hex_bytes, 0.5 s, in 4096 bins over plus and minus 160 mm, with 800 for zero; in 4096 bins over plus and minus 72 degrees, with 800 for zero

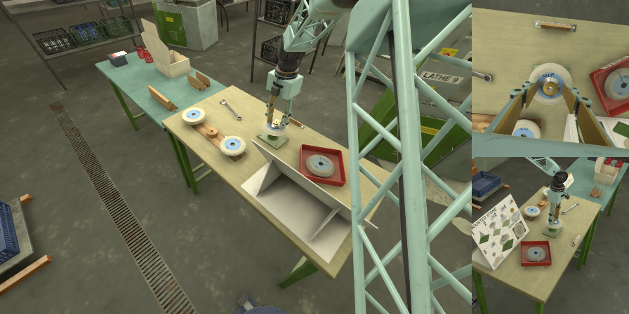R 198 609 729, 0 100 0, 67 0 -75, 69. Camera 725, 0 77 64, 100 0 0

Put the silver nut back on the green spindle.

73875E59E805805787CB5
